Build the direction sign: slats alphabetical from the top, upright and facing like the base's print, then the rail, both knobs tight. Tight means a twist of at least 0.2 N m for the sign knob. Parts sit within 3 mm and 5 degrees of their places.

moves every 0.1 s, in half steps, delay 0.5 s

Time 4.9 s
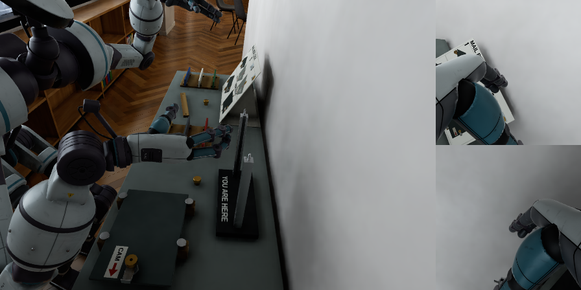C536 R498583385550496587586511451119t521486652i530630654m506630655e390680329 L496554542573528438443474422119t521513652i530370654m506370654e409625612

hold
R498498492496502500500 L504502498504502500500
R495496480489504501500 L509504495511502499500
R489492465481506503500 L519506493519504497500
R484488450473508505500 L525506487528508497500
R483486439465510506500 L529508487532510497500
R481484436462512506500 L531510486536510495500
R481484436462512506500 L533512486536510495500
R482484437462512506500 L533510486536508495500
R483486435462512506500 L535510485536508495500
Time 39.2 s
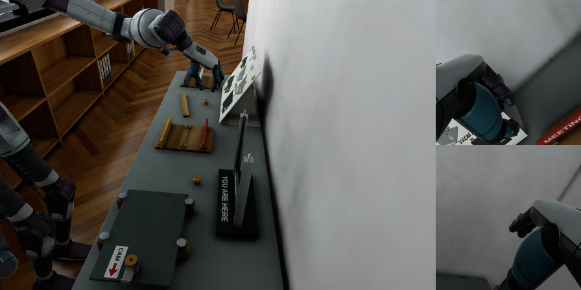C536 R449570290557574464563433461119t521486652i530630654m506630655e300603307 L501613504514597520402511513025t521465653i530420655m506420654e396584586

L501502609525500505500e468458534
L503500613508500512500
L502502615490500516500
L504496619478500518500
L502496620471502517500
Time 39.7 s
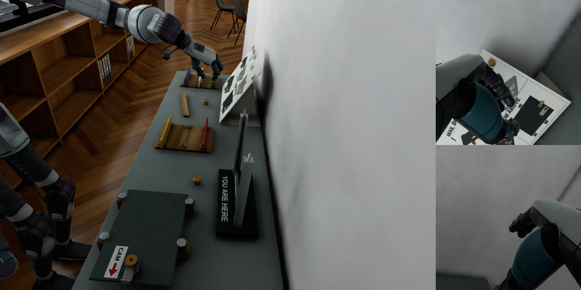C536 R449570290557574464563433461119t521486652i530630654m506630655e300603306 L501613536520584550403511520025t521465653i530420655m506420654e385572600

L504496619466502517500
L504496619464502514500
L504496619463502512500
L504498619463502507500
L503510613464502505500
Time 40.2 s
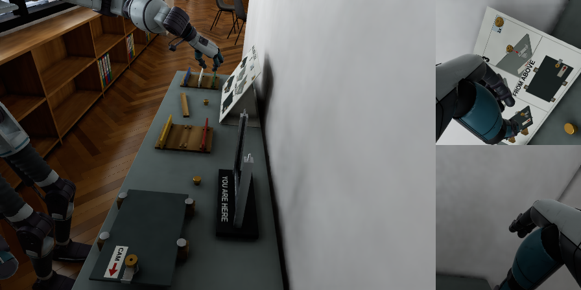C536 R449570290557574464563433461119t521486652i530630654m506630655e300603307 L501613566510587549402500521025t521465653i530420655m506420654e373558610

L502524602466502504500
L502530575470502502500e502502499
L502526548475500499500
L500516522
L498506505496500500500
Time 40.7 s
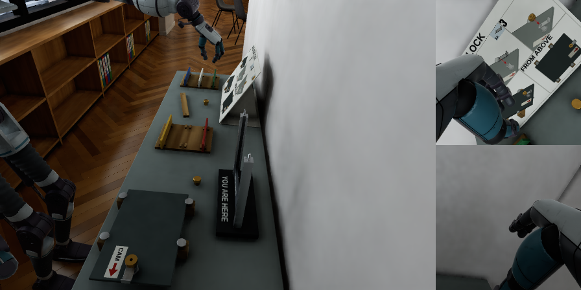C536 R449570290557574464563433461119t521486652i530630654m506630655e300603307 L501613595501598520403496524025t521465653i530420655m506420654e365548615

hold
hold
B500500501
B502501511
B505502528
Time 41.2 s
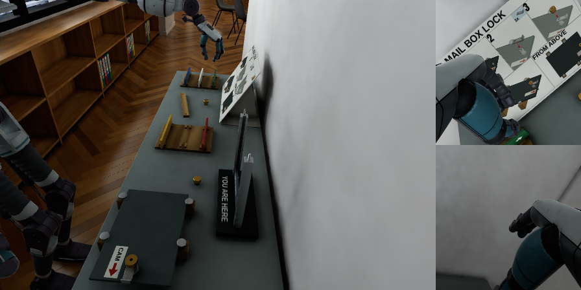C536 R449570290557574464563433461119t521486652i530630654m506630655e300603307 L501619609500600500403500526025t521465653i530420655m506420654e365549614

B508503546
B510504557
B510504558
B509504549
L500500500 B506502532
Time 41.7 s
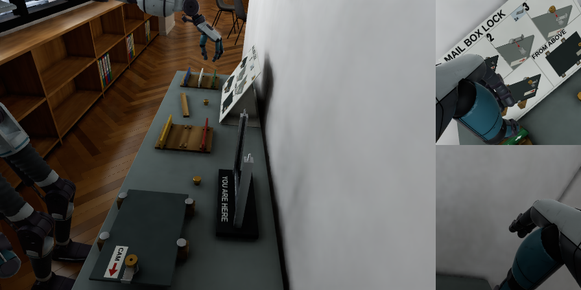C536 R452570292557574465564433462119t521486652i530630654m506630655e306603306 L499619612500600500403500524025t521465653i530420655m506420654e360549616

B502501513
hold
hold
hold
hold
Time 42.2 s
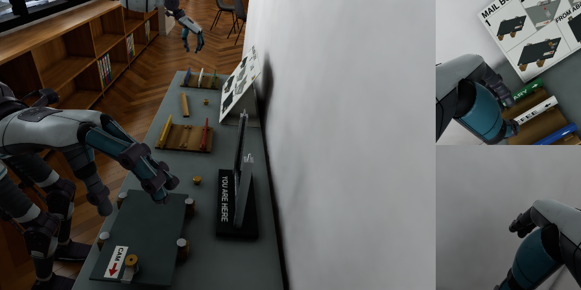C536 R484570321562574476570433474119t521486652i530630654m506630655e336603307 L471620643500600499400500506025t521465653i530420655m506420654e335549621

hold
hold
hold
L498516496
L499536494
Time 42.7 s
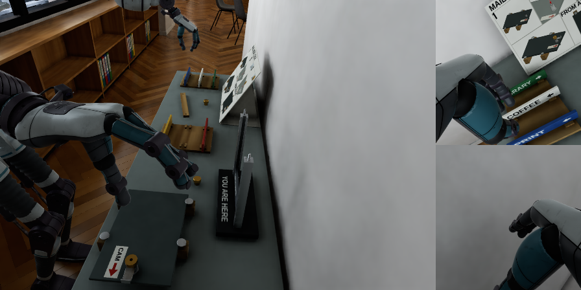C536 R484570322563574477570433475119t521486652i530630654m506630655e336603307 L469619644500600500400500505025t521465653i530420655m506420654e334549621

L498564492
L500580491
L499590489500502500500
L498584487
L497564490
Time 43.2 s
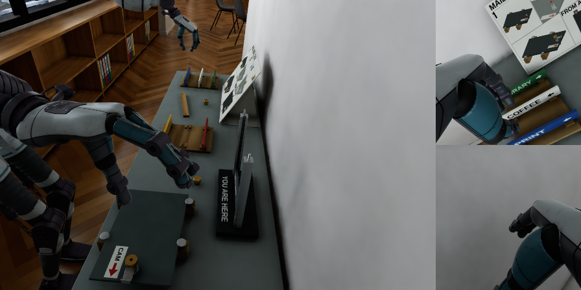C536 R485570322563574477570433475119t521486652i530630654m506630655e336603307 L469621644500600500400500505025t521465653i530420655m506420654e334550621

L496544493
L499522498
hold
hold
hold
